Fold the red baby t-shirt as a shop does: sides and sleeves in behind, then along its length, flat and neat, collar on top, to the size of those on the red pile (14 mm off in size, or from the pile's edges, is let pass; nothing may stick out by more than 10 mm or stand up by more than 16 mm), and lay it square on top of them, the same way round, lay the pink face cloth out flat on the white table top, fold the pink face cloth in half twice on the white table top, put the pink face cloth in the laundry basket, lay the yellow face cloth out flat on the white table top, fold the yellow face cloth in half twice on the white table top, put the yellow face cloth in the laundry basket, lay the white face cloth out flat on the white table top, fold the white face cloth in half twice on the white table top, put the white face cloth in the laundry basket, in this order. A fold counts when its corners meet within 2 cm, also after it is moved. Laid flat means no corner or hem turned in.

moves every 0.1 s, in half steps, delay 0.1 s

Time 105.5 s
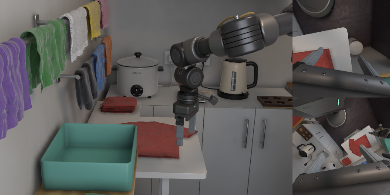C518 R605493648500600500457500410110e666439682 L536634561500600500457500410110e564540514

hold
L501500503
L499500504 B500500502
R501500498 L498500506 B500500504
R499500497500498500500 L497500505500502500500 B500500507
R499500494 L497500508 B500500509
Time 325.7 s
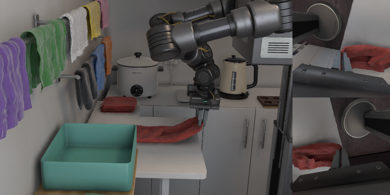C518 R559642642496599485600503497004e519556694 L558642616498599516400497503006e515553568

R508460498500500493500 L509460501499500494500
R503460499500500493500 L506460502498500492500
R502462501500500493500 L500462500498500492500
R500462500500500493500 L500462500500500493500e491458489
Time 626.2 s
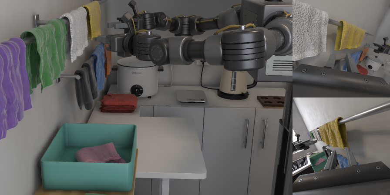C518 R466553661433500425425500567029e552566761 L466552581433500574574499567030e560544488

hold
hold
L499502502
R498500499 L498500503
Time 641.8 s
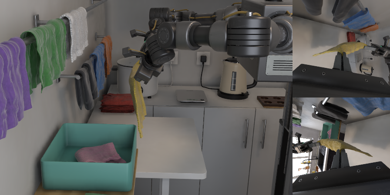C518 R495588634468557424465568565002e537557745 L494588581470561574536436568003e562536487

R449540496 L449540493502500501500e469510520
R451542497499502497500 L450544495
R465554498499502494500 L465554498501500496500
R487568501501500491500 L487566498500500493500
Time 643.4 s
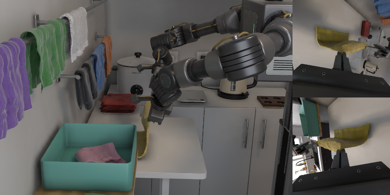C518 R510624632481568430484568571002e540575741 L509624579484569570520433571003e559549489

R554548499507504486500 L554548499495498487500
R557552498505502486500 L556552497493500485500
R557556498505500486500 L557556498493500485500
R554554499505500486500 L554554499495500487500
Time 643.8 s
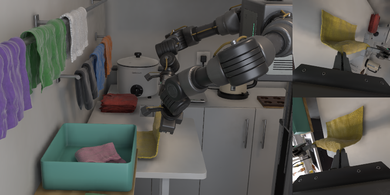C518 R521634632486573433491566574002e541580740 L519634579490573567513434574003e560551488

R554556499506500485500 L554554499495498487500
R554556499506500485500 L556554497495498487500
R550550498505502486500 L551552497495498487500
R546548500505502489500 L546550498494500488500
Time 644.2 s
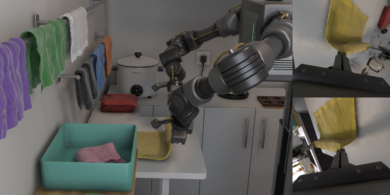C518 R532645631493576436497564577002e543586738 L530645578496576565507436576003e560556489

R542546500504500491500 L542546500494500488500
R537546499504500491500 L539544500494500491500e490518510
R533544498503500492500 L533542498
R524536500 L523534499
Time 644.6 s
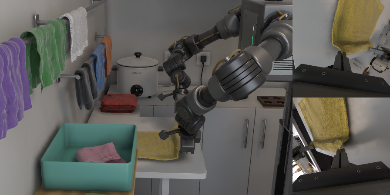C518 R540654631498578438502562578002e546592736 L538654578502579562503438579003e559561490

R514520500 L513520499
L507508500
hold
L500500500
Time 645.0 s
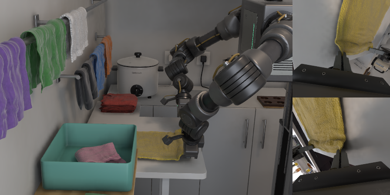C518 R542658631499579438502562579002e548596736 L541658578502579562503438579003e559563490

hold
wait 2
R503498499 L503498499
hold
hold
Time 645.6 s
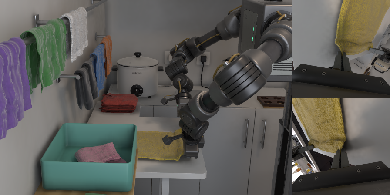C518 R542657631499579438502562579002e548596736 L541658578502579562503438579003e559563490

hold
R504500501 L503500499499500497500
R507502500 L506500499
R509502501 L508500498
R509502501502502501510e497498501 L510500500498498499510
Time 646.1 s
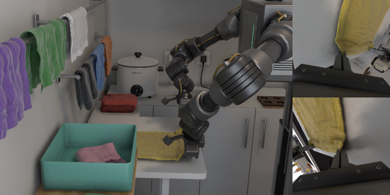C518 R543657631499579438502562579002e548596736 L541658578503579562502438579003e559563490

R506500502502502501505 L507500500500498500505
R503498499502500501505 L503498499500500500505
hold
R500498500500500500505 L500498500500500500511
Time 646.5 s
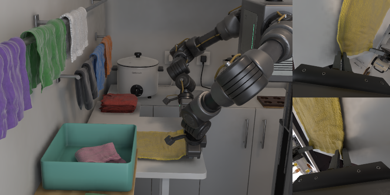C518 R544657631498579439502561579011e548596736 L543657578502579562502438579007e560563490

hold
R502498504501500498500 L501498498497500501500
R503500517507500500500 L501500484492500502500
R505500535516500499500 L502500465484500501500
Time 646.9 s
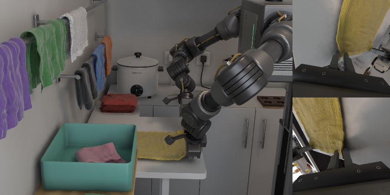C518 R544657632498579439503561579016e548595736 L543657577502579561502439579016e560563490

R506500548523500499500 L503500451476500500500
R506492551528500498500 L504492449471500499500
R503466538530500499500 L497466462468500500500e482456505
R494442523530500499500 L494444477471500499500e472446512
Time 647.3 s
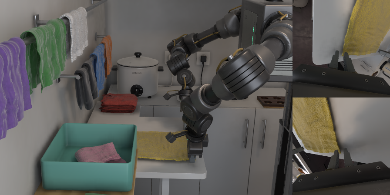C518 R546656640499588452503548588016e544590736 L543656568502588547502453588016e561559488

R493452510522500500500 L492452490480500501500e475456512
R497478505 L498478496e485476507
Le495494504
hold
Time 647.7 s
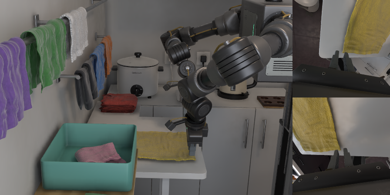C518 R545649642498593463503537593016e535579728 L542649566501593537502463593016e557552490

hold
hold
hold
hold
hold
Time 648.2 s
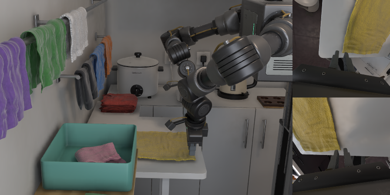C518 R545649642499593463503537593016e535579728 L542649566502593537502463593016e557551490

hold
hold
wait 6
R484496499503514495503 L485496504495486497503
R468492497508528491506 L470492508492472494506
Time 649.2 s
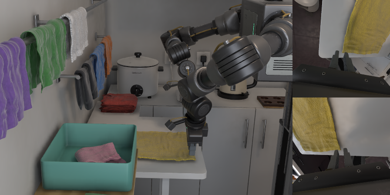C518 R545649642498593463503537593016e535579728 L542649566502593537502463593016e557551490

R457488495510536490500 L459488510490464490500
R459490496511536491507 L460490509488464489500
R461490497511536491500e475460466 L460490509488464489500
R461488497512536489503e472448466 L462488510489464492506
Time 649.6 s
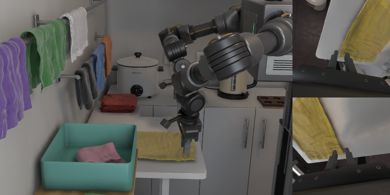C518 R538647642497595469525531592025e532575723 L536647568500595531481469593022e551549495

R460488499512538489500e477452467 L462488510489462492500
R460488494510538490503e481456465 L460488509487462491503
R462490495510538490500e482452463 L460490509487462491500
R461490497511536491503e482446463 L460490509487464491500
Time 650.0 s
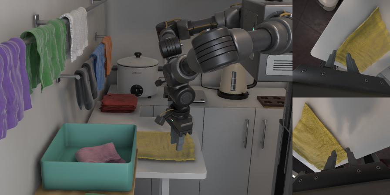C518 R530645641497597477549522584031e527566716 L528645570499597523456478587031e543546502

R461488497511536491500 L462488510490464490500
R459490496511536491500 L462490510489464492500
R452500496508538491500 L453500511490462493500
R446512494505538493500 L445514513492462494503e468500546
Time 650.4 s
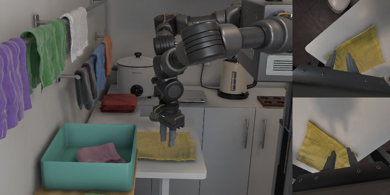C518 R522643640499599485570512571034e525558709 L520643571500599515435488575031e537544510

R440520495503538495500 L440522512493462495500
R439522494505538496500 L440522512492462497500
R440522492505538496500 L440520512492462497500
R440520492505538496500 L440520512492462497500
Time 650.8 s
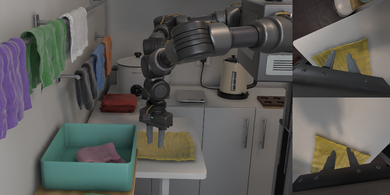C518 R511646639500599488586506551034e524560703 L509646574500599510417494556034e531545519

R440520492505538496500 L442522513492462497500
R440522492505538496500 L440522512492462497500
R441522493504538498500 L440520512494462498500
R441520493502538497500 L440520512494462498500
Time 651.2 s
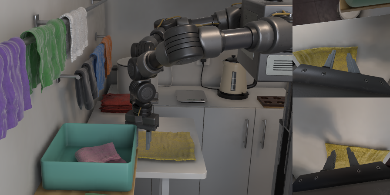C518 R499650638501600492596502527034e524562694 L497650576501600505406499533034e526549530

R440520492502538497500 L442520513494462498500
R442520492505536496500 L445520513492464497500
R462514495504524498500 L463512508496476499500
hold
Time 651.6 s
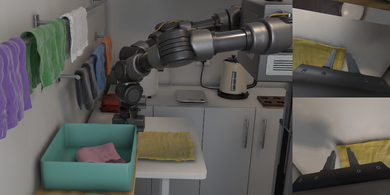C518 R488655636502600494600498502034e526565681 L486654578502600501400502508034e523554541

L500500500499498502500
hold
hold
hold
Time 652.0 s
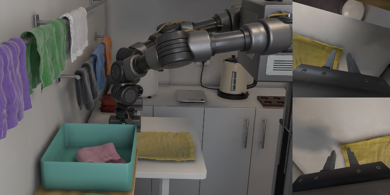C518 R486655636502600494600498498034e527565678 L484655579502600500400502503034e522555544

L498500499
R498500499 L498500499
hold
L500500500
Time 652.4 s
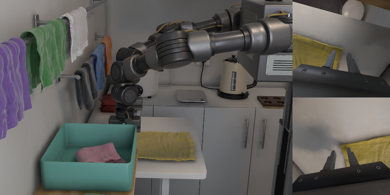C518 R485655636502600494600498498034e527565678 L484655579502600500400502503034e522555544

hold
hold
R502508501500502500500 L502508501
R502514501 L502514501
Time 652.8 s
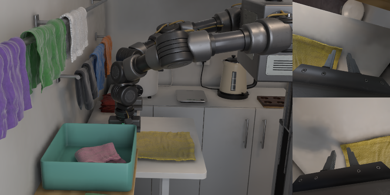C518 R485655636501600494600498498034e527565677 L484655579502600500400502503034e522555544

R503518502 L502518501
R503518499 L502518501
hold
hold
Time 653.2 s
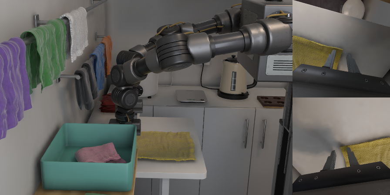C518 R486659636501600494600498497034e527567677 L484659579502600500400502503034e522557545

R500500500
hold
L500500500
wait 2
R500502500 L502502501
R503504499 L502504501
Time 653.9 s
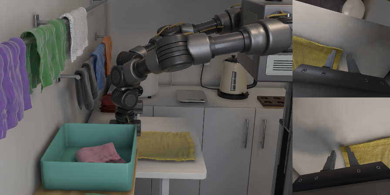C518 R486659636501600494600498497034e528567677 L484659579502600500400502503034e522558545

R503506499 L500506500
R500506500 L500508500
R500506500 L500508500
R500506500 L500508500
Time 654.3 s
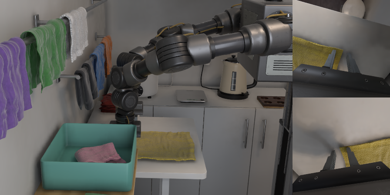C518 R486660636501600494600498497034e528568676 L484660579502600500400502503034e522558545

R501508498503500499500 L500508500
R500500500500500500500 L500500500
R500498500500500500500
L500500500
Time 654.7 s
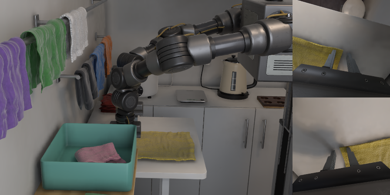C518 R486660636502600495600498497034e528568675 L484660579502600500400502503034e522559545

hold
hold
hold
hold
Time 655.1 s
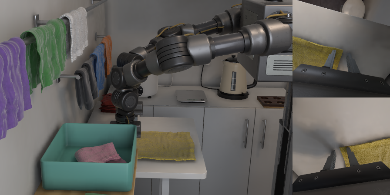C518 R486660636502600495600498497034e528568675 L484660579502600500400502503034e522559545

R500504500 L500504500
R500506500
R500506500 L500506500
R500506500
hold
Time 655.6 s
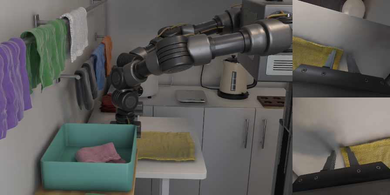C518 R486661636502600495600498497034e528568675 L484661579502600500400502503034e522559545

R500506500500500500496 L500506500502500501496
R502506501 L503506499
R503506499500500500493 L504506501500500500492
R503506499 L504506501
